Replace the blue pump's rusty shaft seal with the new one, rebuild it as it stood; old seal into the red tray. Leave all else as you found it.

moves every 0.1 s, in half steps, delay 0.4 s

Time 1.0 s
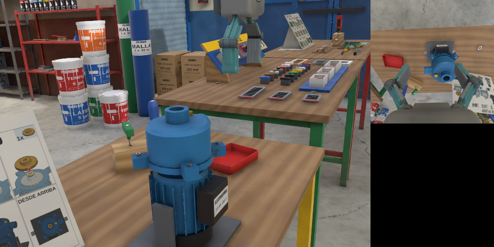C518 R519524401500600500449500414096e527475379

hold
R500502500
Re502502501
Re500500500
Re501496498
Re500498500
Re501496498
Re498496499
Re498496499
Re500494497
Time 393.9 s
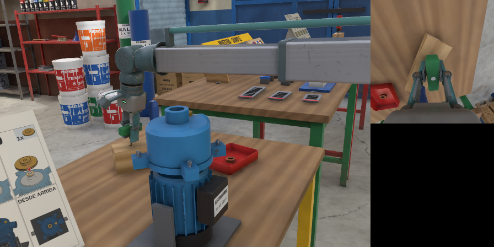C518 R450585493486599510425483565022e479528474

R503484498501500497500
R504470495500500496490
R508452493500500496490
R509444492500500496490
R509430492
R513414490499498498500
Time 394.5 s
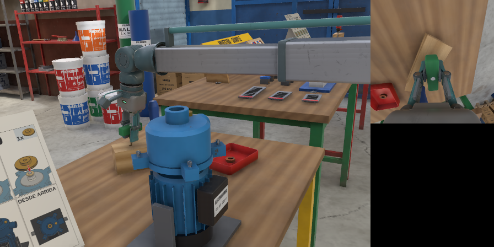C518 R450584493487599509425484565021e479526474

R518402483501480497500
R522402471503456494500
R525420455507422491500
R528438444510394489500
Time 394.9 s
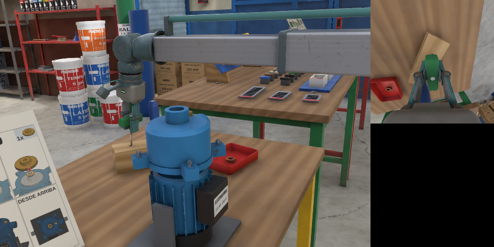C518 R452574492489599510425486565020e479516473

R530452436512376488500
R530454433512368488500
R529456432512364488500
R532458432509364488500
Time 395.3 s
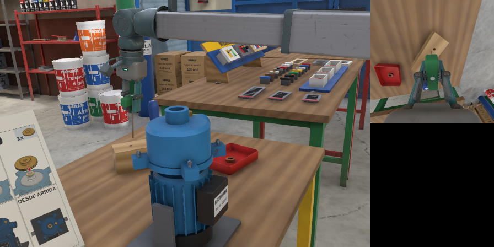C518 R455558487490599509409487539020e483503467

R530458433509364488500
R530456433509364488500
R530456433508362490500
R530458433508362490500
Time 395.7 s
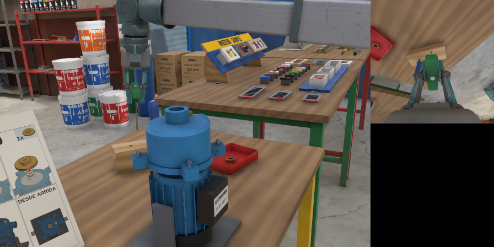C518 R461551475490599508407494464020e488496457

R530458433507364491500
R530456433507364491500
R530456433506364490500
R530458433504362491500
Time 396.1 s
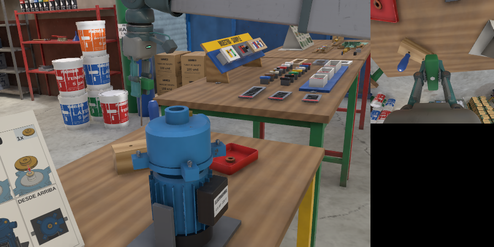C518 R466544464491599506462502408020e493490447

R529456434504362491500
R530458433503362494500
R529458434503364494500
R529458432501364495500
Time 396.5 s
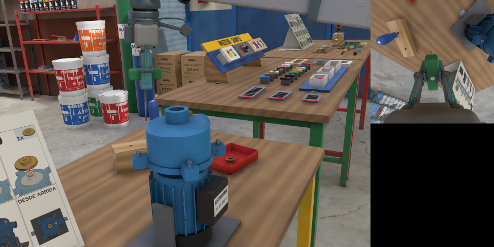C518 R471536452493600503540505408020e497483438

R528456433501364495500
R530458433501362495500
R530456433501362495500
R529462434500366496500
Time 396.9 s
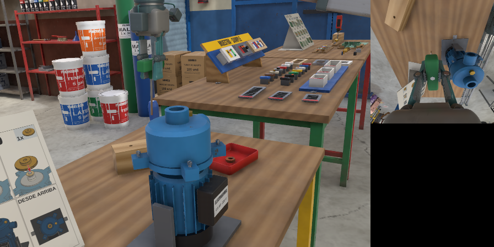C518 R476529441496600501594504466020e501477429

R525490441500382496500
R521522453498404497500
R512546470499438498500
R505552485
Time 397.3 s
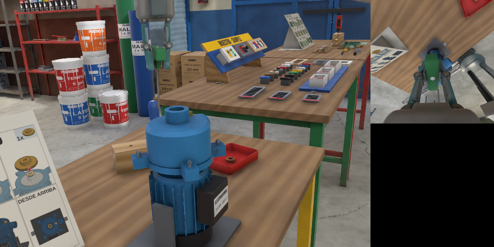C518 R481522430499600500590501544020e504470419

R502540496
hold
hold
hold
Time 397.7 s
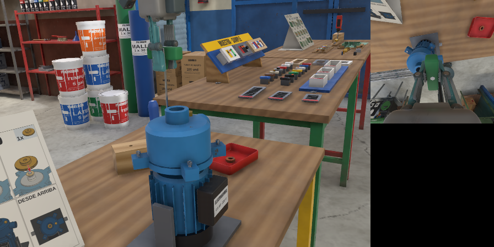C518 R484525422501600499556500583020e506475413

hold
hold
hold
hold
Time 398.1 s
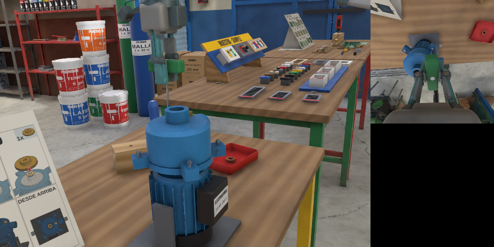C518 R485529422501600499554500584020e506478413

R500498500503500498500
R500498500505500497500
R500498500505500497500
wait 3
R498518501
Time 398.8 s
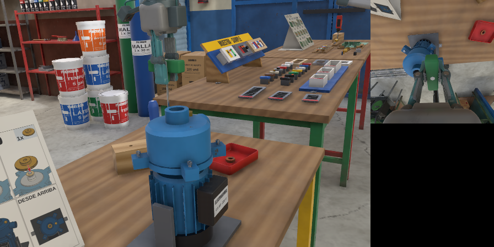C518 R485529422502600501554498584020e506477412

R499534503
R499534503
R501522502
R500514500
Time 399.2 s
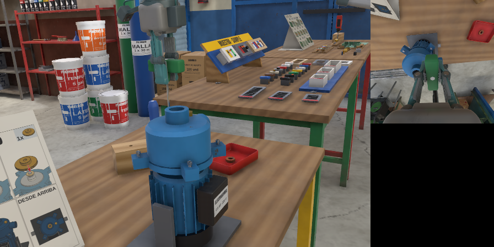C518 R484529422503600502554497584020e505478412

R500512500
hold
hold
R500504500
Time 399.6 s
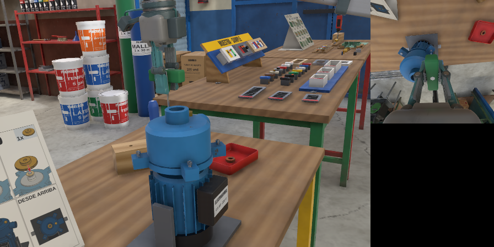C518 R485534422503600502554497584020e506482412

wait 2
R500504500500534500500
R500504500500572500500
R500504500500608500500
R500504500500632500500
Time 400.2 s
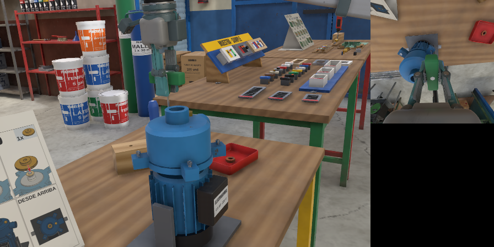C518 R484535422503600502554497584020e506483412

R502504499500644500500
R502504499500650500500
R502504499500652500500
R500504500500652500500
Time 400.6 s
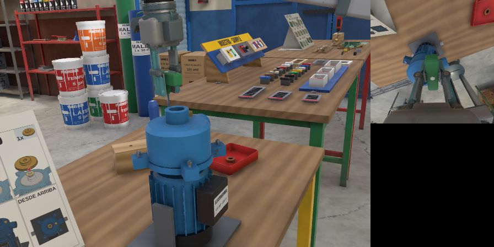C518 R485535422503600500589497545020e505483413

R500504500499652498500
R500504500499652498500
R500504500500652500500
R499504498500652500500
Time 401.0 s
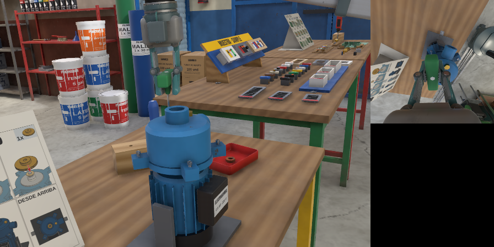C518 R485535422502600498592497461020e506483414

R499504498500652500500
R499504498500652500500
R499504498500652500500
R499504498500652500500
